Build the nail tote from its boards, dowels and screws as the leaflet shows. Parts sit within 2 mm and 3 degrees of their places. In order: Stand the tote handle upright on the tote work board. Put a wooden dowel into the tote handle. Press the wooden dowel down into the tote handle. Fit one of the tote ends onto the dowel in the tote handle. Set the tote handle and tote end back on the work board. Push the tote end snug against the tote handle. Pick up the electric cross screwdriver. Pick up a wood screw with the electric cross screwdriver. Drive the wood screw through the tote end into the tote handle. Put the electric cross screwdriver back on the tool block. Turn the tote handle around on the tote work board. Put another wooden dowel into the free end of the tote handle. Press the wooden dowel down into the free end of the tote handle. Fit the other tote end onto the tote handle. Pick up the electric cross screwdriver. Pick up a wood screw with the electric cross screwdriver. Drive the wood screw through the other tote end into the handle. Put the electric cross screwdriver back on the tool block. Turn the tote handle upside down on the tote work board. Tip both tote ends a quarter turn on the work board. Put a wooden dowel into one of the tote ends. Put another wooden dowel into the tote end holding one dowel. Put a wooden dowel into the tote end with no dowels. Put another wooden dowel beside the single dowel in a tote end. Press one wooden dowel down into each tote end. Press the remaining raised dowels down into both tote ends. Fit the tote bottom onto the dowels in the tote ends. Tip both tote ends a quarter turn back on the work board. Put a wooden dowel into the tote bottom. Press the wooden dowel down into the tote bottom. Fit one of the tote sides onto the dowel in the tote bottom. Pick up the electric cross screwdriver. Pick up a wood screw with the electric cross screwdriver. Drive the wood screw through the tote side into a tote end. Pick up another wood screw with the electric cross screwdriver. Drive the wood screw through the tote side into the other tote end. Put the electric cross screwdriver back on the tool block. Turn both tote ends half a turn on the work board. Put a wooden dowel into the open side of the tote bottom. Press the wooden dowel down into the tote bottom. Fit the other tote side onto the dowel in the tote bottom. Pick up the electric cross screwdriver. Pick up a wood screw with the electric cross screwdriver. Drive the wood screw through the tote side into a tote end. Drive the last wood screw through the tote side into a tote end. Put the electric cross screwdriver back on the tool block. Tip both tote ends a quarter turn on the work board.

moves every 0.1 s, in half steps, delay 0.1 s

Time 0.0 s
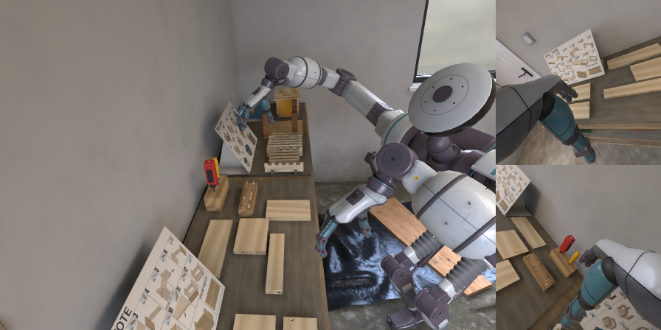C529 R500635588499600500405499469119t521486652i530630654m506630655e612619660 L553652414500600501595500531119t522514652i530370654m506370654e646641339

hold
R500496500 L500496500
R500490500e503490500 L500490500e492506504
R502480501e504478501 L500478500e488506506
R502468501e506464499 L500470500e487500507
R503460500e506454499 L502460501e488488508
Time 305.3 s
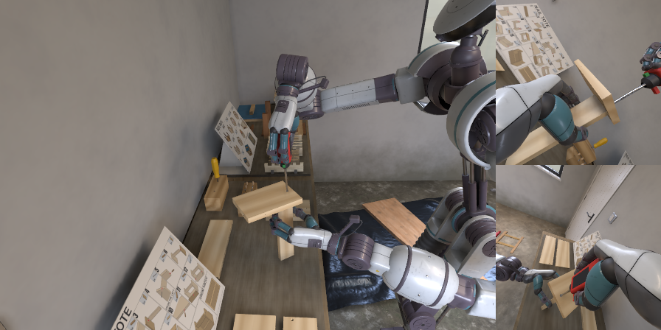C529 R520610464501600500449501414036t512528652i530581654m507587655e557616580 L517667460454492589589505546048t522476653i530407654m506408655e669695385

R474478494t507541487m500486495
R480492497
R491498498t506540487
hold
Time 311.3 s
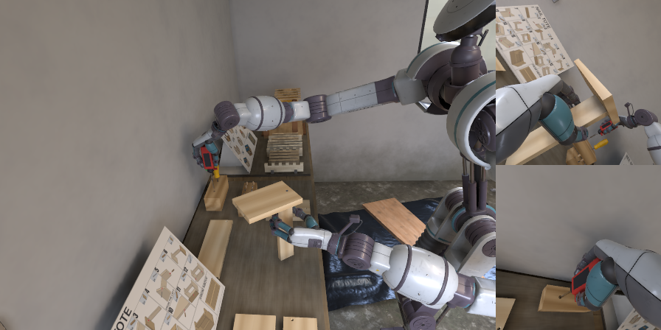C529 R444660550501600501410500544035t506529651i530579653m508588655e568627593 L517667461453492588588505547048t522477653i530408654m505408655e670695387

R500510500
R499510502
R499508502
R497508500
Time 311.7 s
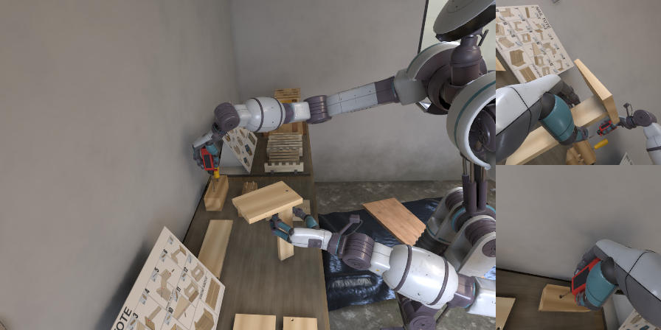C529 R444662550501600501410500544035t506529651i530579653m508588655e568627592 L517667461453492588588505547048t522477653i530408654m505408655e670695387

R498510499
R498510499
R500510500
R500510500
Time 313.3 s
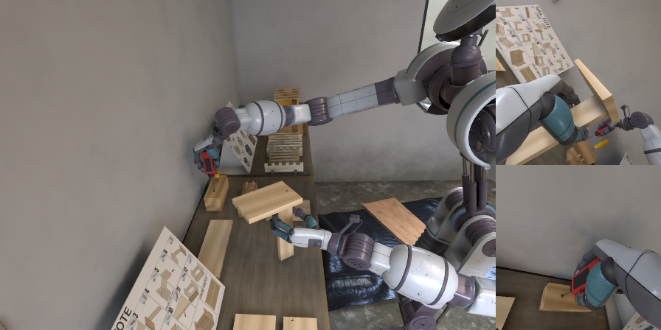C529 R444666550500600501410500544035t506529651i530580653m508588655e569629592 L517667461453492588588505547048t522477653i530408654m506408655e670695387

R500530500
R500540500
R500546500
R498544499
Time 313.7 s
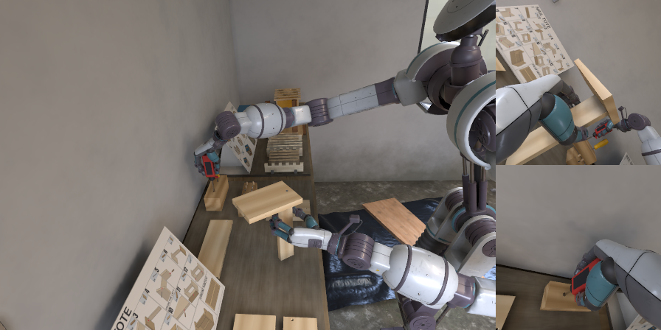C529 R444671550501600501410500544035t506529651i530580653m508588655e570631592 L517667460453492588588505547048t522477653i530408654m506408655e670696387

R498534499
R500522500
R500510500
hold
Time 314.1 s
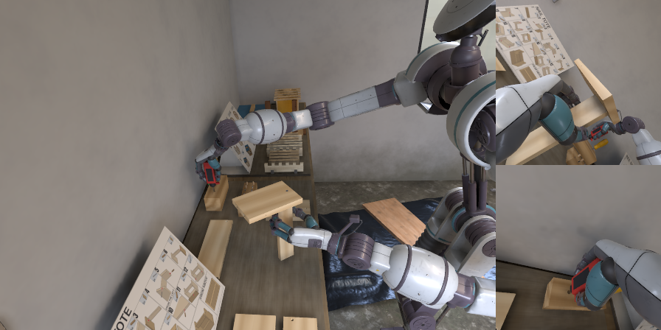C529 R444678550501600501410500544035t507529651i530580653m508588655e570634591 L517667461453492588588505547048t522477653i530408654m506408655e670696387

hold
hold
R500500500t505520496i500489496m499491497
Rt501500500i500499500m500499500
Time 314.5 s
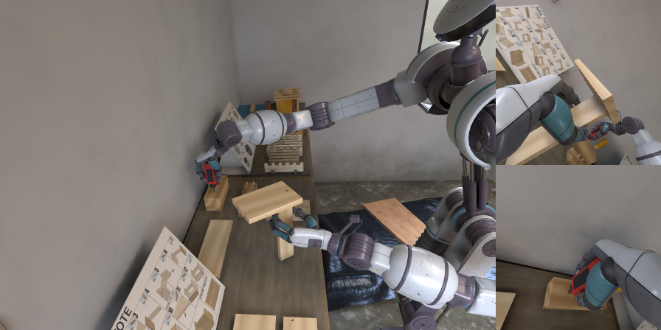C529 R444679550500600501410500544035t507529651i530580653m508588655e571635591 L517667461453492588588505547048t522477653i530408654m506408655e670696387

Rt500499500i500501500m500501500
hold
Rt500501500i500501500m500501500
Rt500500499m500501500
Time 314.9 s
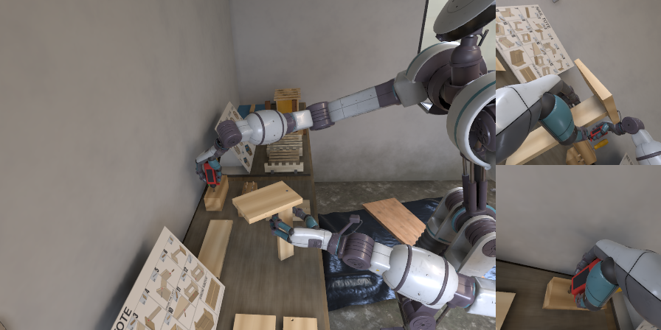C529 R444679550500600501410500544039t506526651i530582654m508590655e571635591 L517667460453492588588505547048t522477653i530408654m506408655e670696387

Rt501496500i500505500m500505500
Rt508492501i500512500m499509499
Rt512490502i500516500m499510499
Rt511491502i500514501m499510500
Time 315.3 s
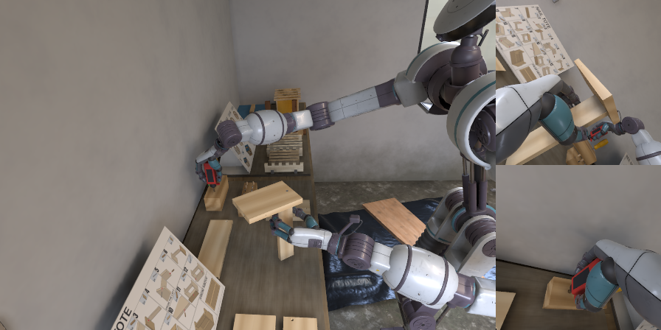C529 R444679550501600501410500544047t508523651i530587654m508595655e571635591 L517667460453492588588505547048t522477653i530408654m506408655e670696387

Rt507492501i500512501m499509500
Rt504491500i500510500m499510500
Rt502493500i500508500
Rm500503500
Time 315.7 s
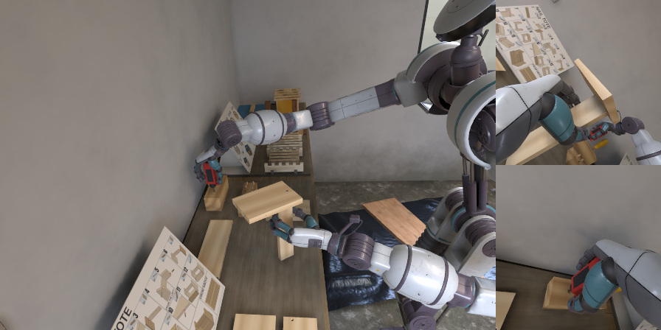C529 R444679550501600501410500544073t520512653i530604655m506607655e571635591 L517667460453492588588505547048t522477653i530408654m506408655e670696387

Rm500499500
hold
R497494500t501500500 L498502499
R497480500 L500494500
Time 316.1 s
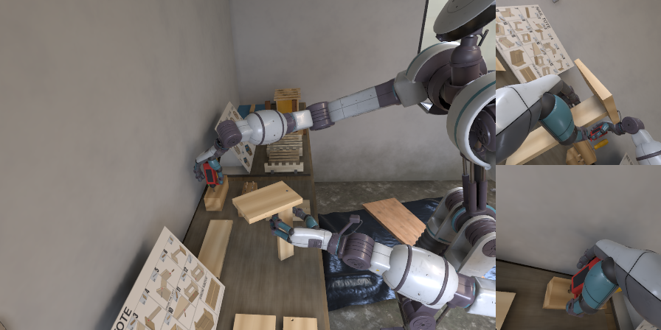C529 R444679550501600501410500544081t521507653i530608655m506609655e571635591 L517667460453492588588505547048t522477653i530408654m506408655e670696387

R500456500e494478508 L500480500
R500432500e490466510 L500462500
R500412500e488460508 L502448501496500505500
R502406501e486460504 L503452505491500505500t505460489m501516495
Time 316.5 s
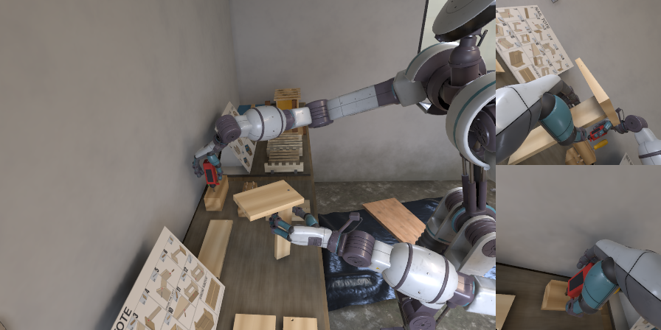C529 R444671550500600501410500544081t521507653i530608655m506609655e570631592 L517663460453492588588504547048t517476653i530408654m506407655e670696389

R507406498498496499500e490460510 L502464510479500507500
R513406497500490500500e495462516 L501478518467500506500t507460489
R528418494500482500500e506470528 L503488525458500507500
R549434490500474500500e520482542 L505494529453500508500t508459488
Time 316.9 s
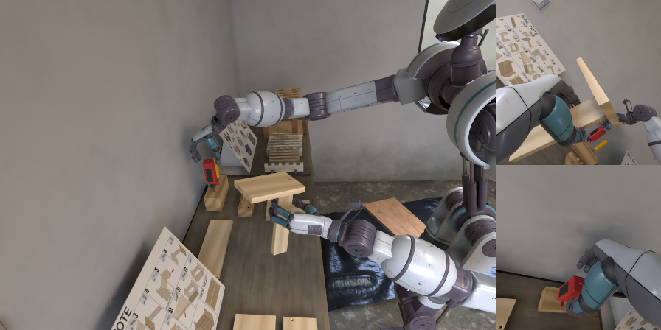C529 R445652550500600501409500541081t521507653i530608655m506609655e568623594 L517656462454502588588513546048t516477653i530409654m506407655e667697391

R568456485498466499500 L505494529450500508500
R583478482498464499500 L504498527450500508500
R593494480498462499500 L502500522450500508500
R596498477498462499500 L500506516450500508500
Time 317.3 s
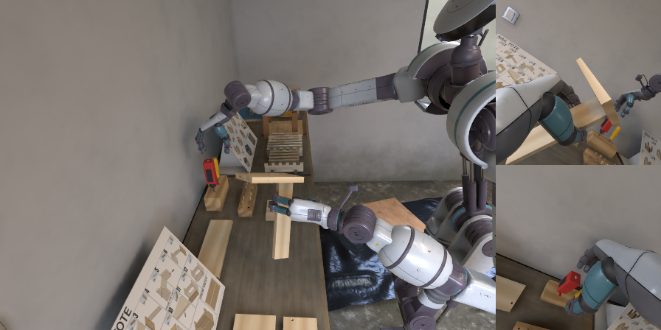C529 R457642547499600501402499522081t521507653i530608655m506609655e574622604 L518657468453529583587532538048t518477653i530409654m506408655e662698391

R597502475498462496500e555508557 L501508508450500508500
R598502477498462496500 L502512507451502510500t507458488
R596502477497462497500 L502512504451502510500
R592500479497464497500 L502512504450500508500e459488467
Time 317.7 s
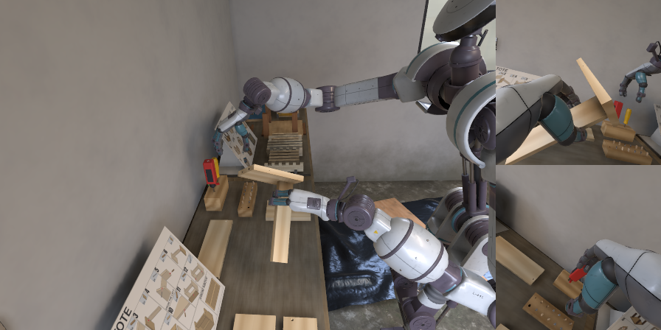C529 R476642542499600501400499496081t521507653i530608655m506609655e585624615 L518660470451554569585547524048t519477653i530409654m506408655e655697387

R578502483497470497500 L502512501450500508500e458486469
R557504487497478497500 L501510496450500508500
R533504491498486496500 L500510490451500507500
L500510487451500507500t507458488m500514496
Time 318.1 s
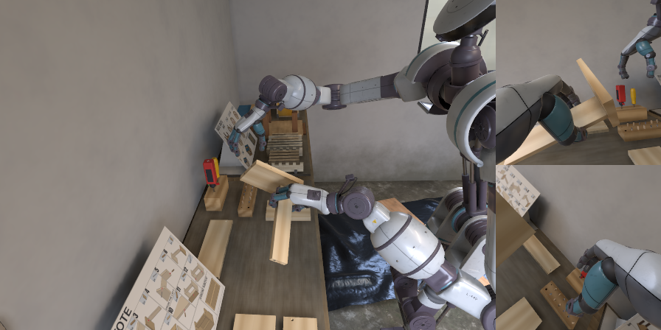C529 R491641539499600500403499475081t521507653i530608655m506609655e594624623 L518663469447571547582557505048t520477653i530409654m506408655e647695381

L498510486451500507500
R500500500500500500500 L500510484450500508500
L501510483451500507500e458480469
L502510481451500507500
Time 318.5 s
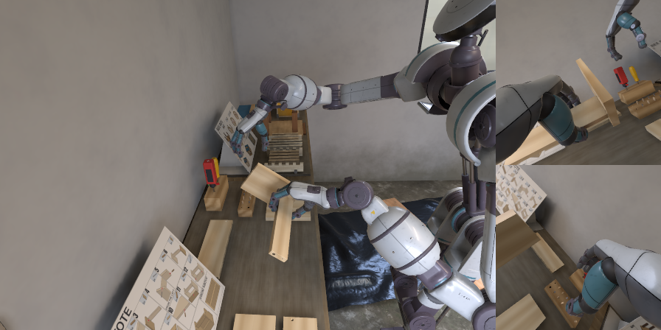C529 R493642538500600500404500472081t521507653i530608655m506609655e595624623 L517666465444580520579559485048t521478653i530409654m506409655e639692377

L502510476451500507500
L501512473451498507500
L501514473451498507500
L501514473451498507500
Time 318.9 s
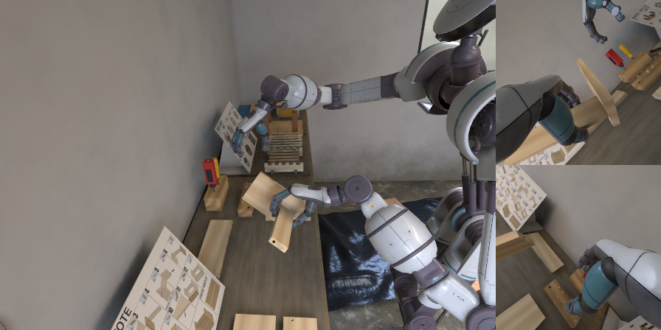C529 R493642538500600500404500472081t521507653i530608655m506609655e595624623 L517669459440579491577554465048t521478653i530409654m506409655e633688371

L503514471449496505500e474484482
L504514470451496504500
L505514471451494504500
L507518469452494505500t507458487
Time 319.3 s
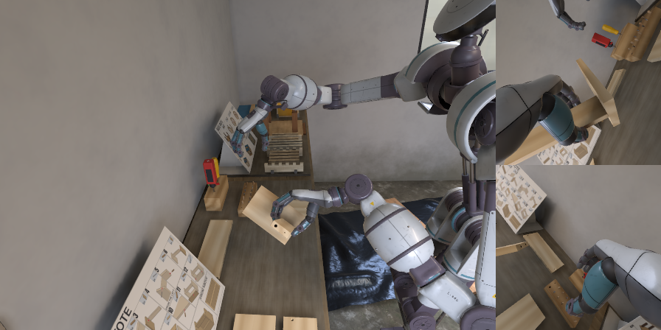C529 R493641538500600500404500472081t521507653i530608655m506609655e595624623 L517671452437569464575542450048t521478653i531409654m506409655e628685368

L507516469452494505500
L508516468452494505500e489490491
L509518469451492504500e488494493
L511522470451490504500e493496497
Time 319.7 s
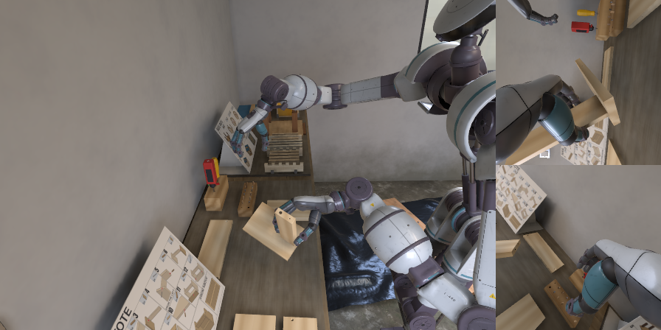C529 R493642538500600500404500472081t521507653i530608655m506609655e595624623 L518674445437550441577526441048t523477653i531409654m506409655e626684366

L514522473451488504500e496500502
L517520473453488504500
L518524474456488503500
L513528477462490503500
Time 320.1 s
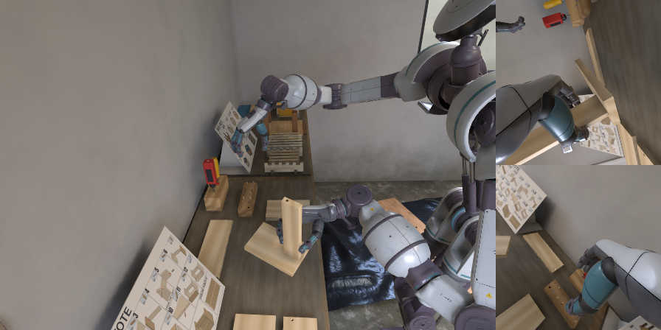C529 R493641538500600500404500472081t521507653i530608655m506609655e595624623 L521677438441525423580507441048t523477653i531409654m506409655e625683365

L510534485473492501500
L505538491486496502500
L503536497494498501500
L501526498e503500497
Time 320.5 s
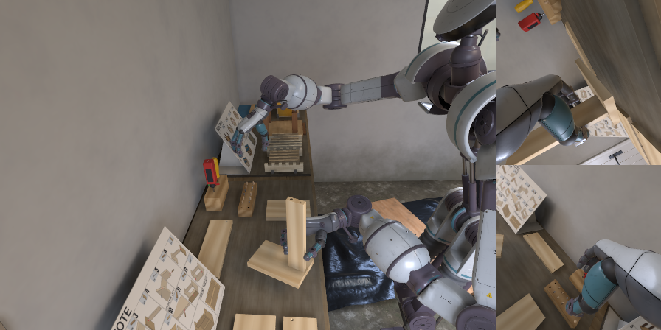C529 R493642538500600500404500472081t521507653i530608655m506609655e595624623 L523683434445508417583496445048t523477653i531409654m506409655e627684366

L502514501
L500506500
Lt504458488
hold
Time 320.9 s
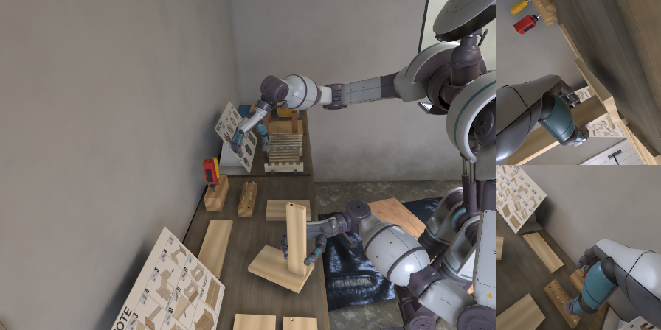C529 R493642538500600500404500472081t521507653i530608655m506609655e595625623 L524687434446507416584495445048t523477653i531409654m506409655e627684366

hold
hold
hold
R502500501
L500498500502500501500
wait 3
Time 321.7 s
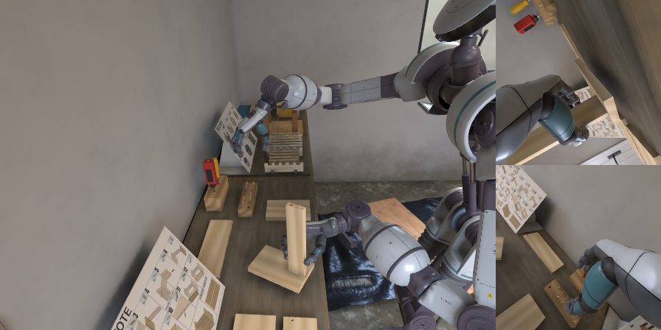C529 R493642538500600500404500472081t521507653i530608655m506609655e595624623 L523687434446508416584496445048t523477653i531409654m506409655e627684365

L502504501
L502510501
L502520501
L499524502502500501500
L499524502
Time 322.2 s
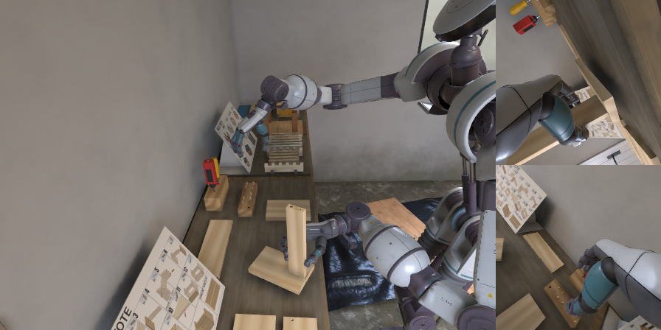C529 R493642538500600500404500472081t521507653i530608655m506609655e595624623 L524689434446508416584496445048t523477653i531409654m506409655e628684366

L499516502
L500508500
Lt503458487
hold
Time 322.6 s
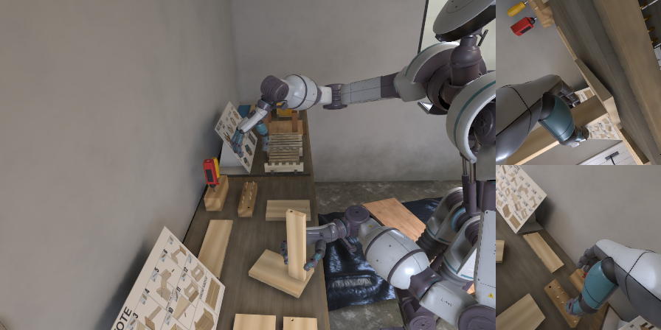C529 R493642538500600500404500472081t521507653i530608655m506609655e595624623 L523693434446508416584496445048t523477653i531409654m506409655e629685366

hold
hold
hold
L502502501
L502506501
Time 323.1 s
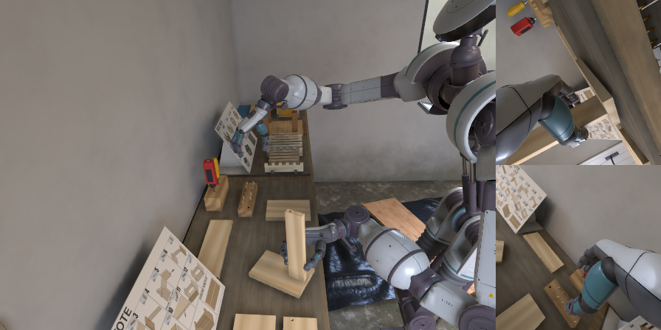C529 R493642538500600500404500472081t521507653i530608655m506609655e595624623 L523693434446508416584496445048t521477653i531409654m506409655e629685366

L502510501
L500510500
L500512500
L500498500
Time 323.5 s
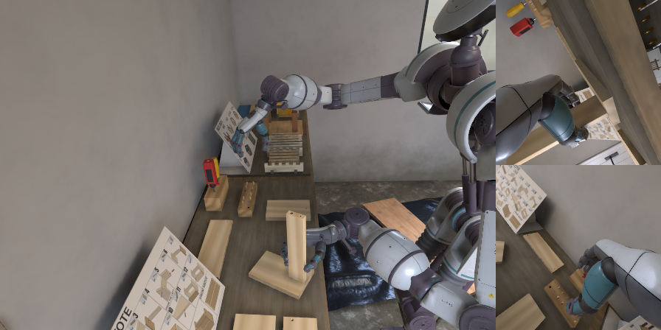C529 R493642538500600500404500472081t521507653i530608655m506609655e595624623 L523695434446508416584497445048t521477653i530409654m506409655e629685367

hold
hold
hold
hold
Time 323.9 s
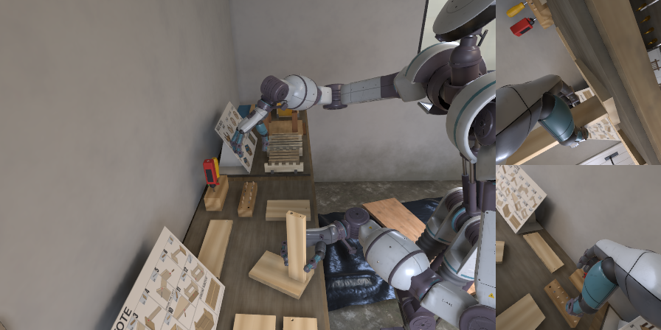C529 R493642538500600500404500472081t521507653i530608655m506609655e595625623 L523695434446508416584497445048t522477653i530409654m506409655e630685367

hold
hold
hold
L500500500
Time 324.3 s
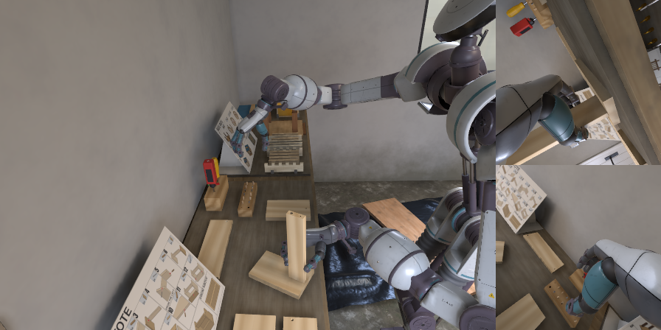C529 R493642538500600500404500472081t521507653i530608655m506609655e595624623 L523695434446508416584497445048t522477653i530409654m506409655e630685367

L500502500
hold
L500502500501500498500
hold
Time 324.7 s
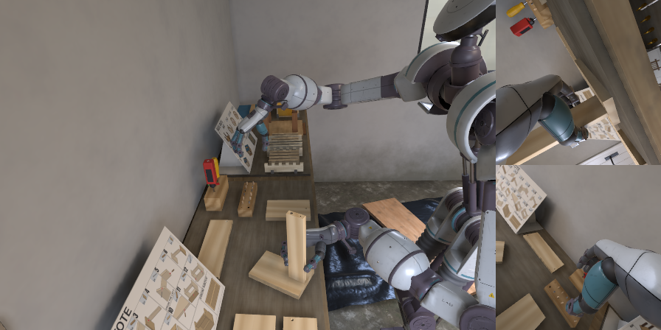C529 R493642538500600500404500472081t521507653i530608655m506609655e595624623 L523695434446508416584497445048t521477653i530409654m506409655e630685367

hold
hold
hold
hold
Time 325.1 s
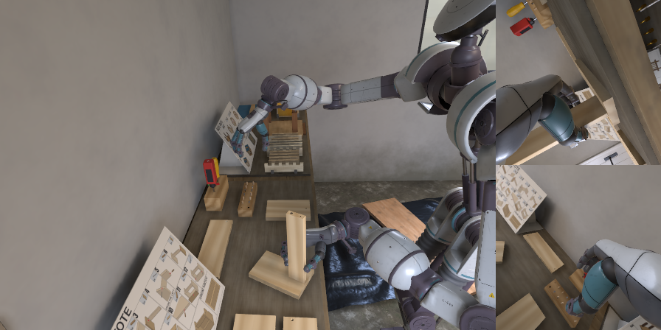C529 R493642538500600500404500472081t521507653i530608655m506609655e595625623 L523695434446508417584497445048t521477653i530409654m506409655e630685367

hold
hold
Lt506458487i499528492
hold
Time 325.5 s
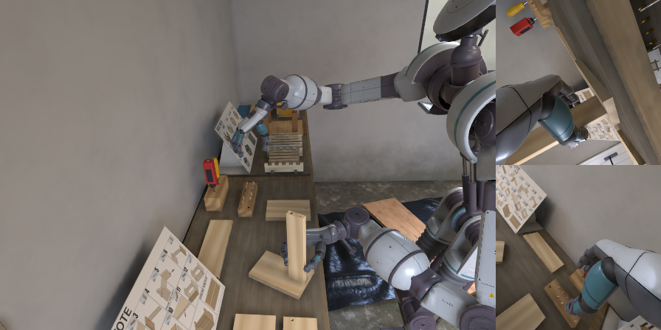C529 R493642538500600500404500472081t521507653i530608655m506609655e595625623 L523695434446508417584497445048t521477653i530409654m506409655e630685367

hold
hold
L500500500
hold
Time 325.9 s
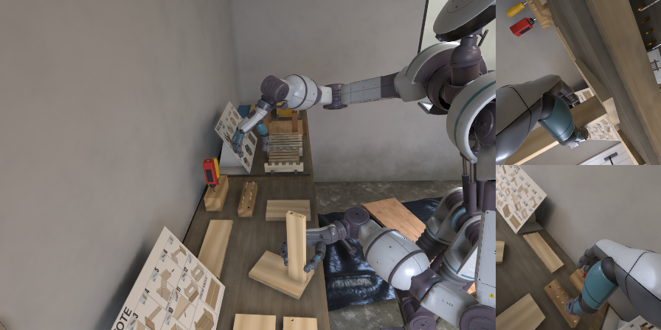C529 R493642538500600500404500472081t521507653i530608655m506609655e595625623 L523695434446508417584496445048t521477653i529409654m506409655e630685367

hold
hold
hold
hold
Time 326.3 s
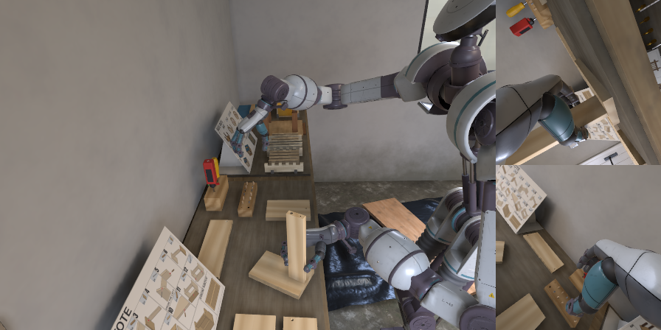C529 R493642538500600500404500472081t521507653i530608655m506609655e595625623 L523695434446509417584496445048t522477653i529409654m506409655e630685367

hold
hold
hold
hold
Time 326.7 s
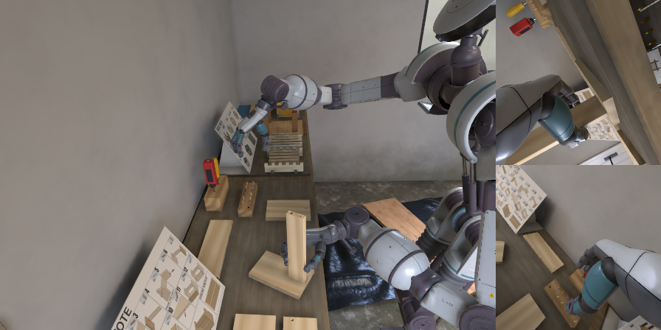C529 R493642538500600500404500472081t521507653i530608655m506609655e595624623 L523695434446508417584496445048t522477653i529409654m506409655e630685367

hold
hold
Rt500497501i498504501m500490498
Rt500490501i496512501m500471485
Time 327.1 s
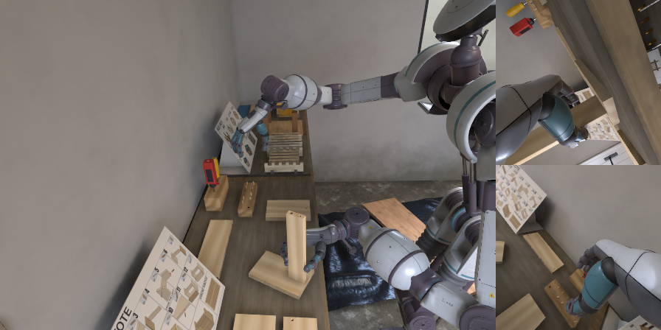C529 R493642538500600500404500472081t521507653i530609655m506609655e595624623 L523695434446508417584496445048t522477653i529409654m506409655e630685367

Rt500483500i493517499m501451459
Rt500483498i493516497m502459449
Rt500488498m502476456
Rm501493477
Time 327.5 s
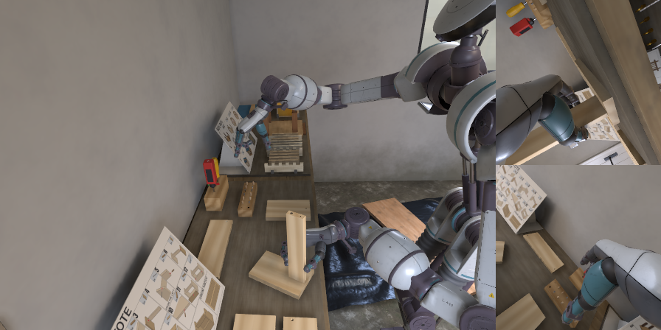C529 R493642538500600500404500472083t521490653i523628654m507558609e595624623 L523695434446509417584496445048t522477653i529409654m506409655e630685367

Rm501498490
hold
hold
hold
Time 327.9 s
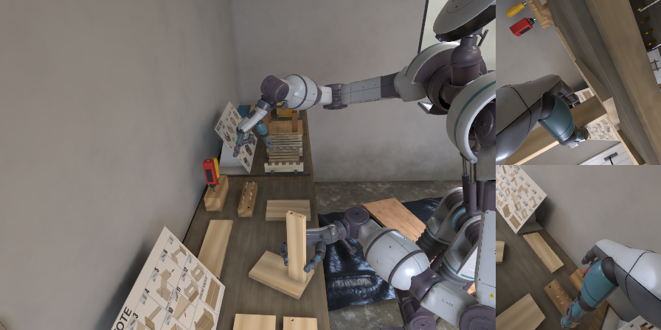C529 R493642538500600500404500472086t521486652i521629653m509555593e595624623 L523695434446508417584496445048t522477653i529409654m506409655e630685367

hold
hold
R498504499500504500500t500506501i500499500
R496510499500508497500t500509501i500496501
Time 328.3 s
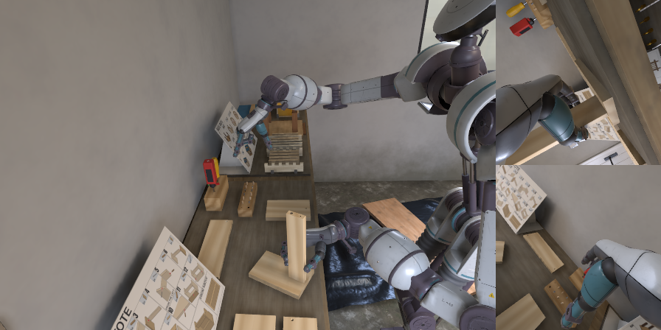C529 R493642538500600500404500473086t521486652i521629653m509555593e595624623 L523695434446508417584496445048t522477653i529409654m506409655e630685367

R493520499501514496500t500512501i500493501
R490528500501518496500t500511500i500494500
R488534498502522494500t500511500i500494499
R488534498502524494500t500511500i500493499
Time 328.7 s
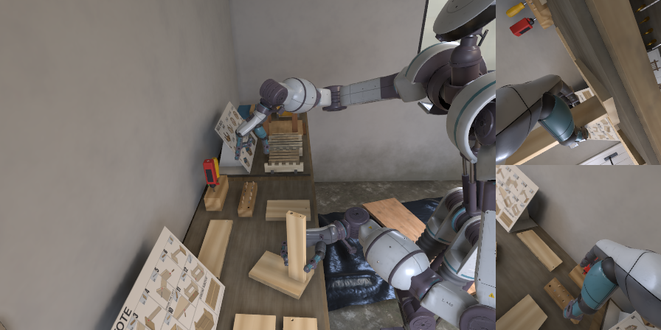C529 R492646538503600500402503483066t522500653i521618656m509555593e593626621 L523695434446509417584496445048t522477653i529409654m506409655e630685367

R487534497502526494500t500510500i500492499
R488536498501526496500t500510496i500491500
R488536498501524496500t501511488i500490496
R489534501503524497500t502511484i500489491
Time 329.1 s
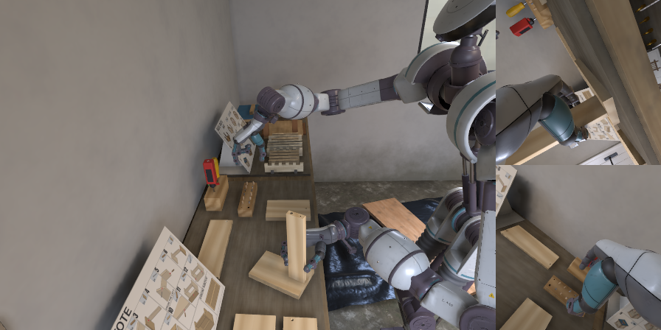C529 R489653538507600500400507500048t522513651i522608654m509555593e590629617 L523695434446509417584496445048t522477653i529409654m506409655e630685367

R488532498504524498500t502507487i502490486
R490534497504524498500t502506490i503491484
R488534498503524500500t501507495i503491489
R488534498503524500500t500510497i502490495
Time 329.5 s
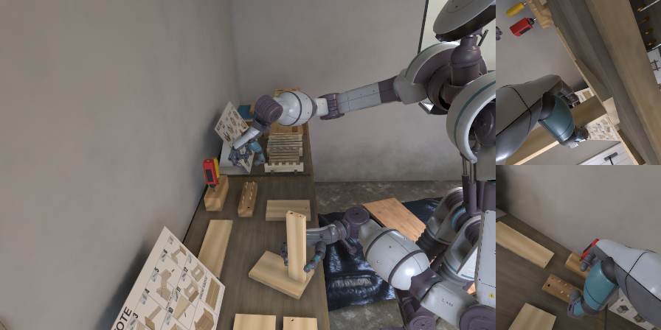C529 R487660538509600500402509517030t524524635i524593638m509555593e588633613 L523695434446509417584496445048t522477653i529409654m506409655e630685367

R488534498504524501500t499510499i501490499e486512479
R488534498504524501500t500506500i501489500e486510479
R488534498506524502500t500503500i500495500
R490534497505524504500t500504500i500495500
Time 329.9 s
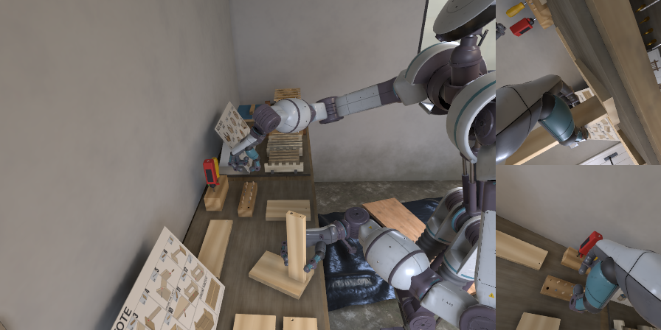C529 R485666538508600501406508533013t524534633i526581635m509554593e586635609 L523695434446509416584496445048t522477653i529409654m506409655e630685367

R491534498506524505500t500497499i500498499
R491534498505524507500t501505497i502490496m500500497
R491532498505524507500t500499500i500499500m499500500
R491534498505524507500t500502501m500500501 Lt504458487m501513496
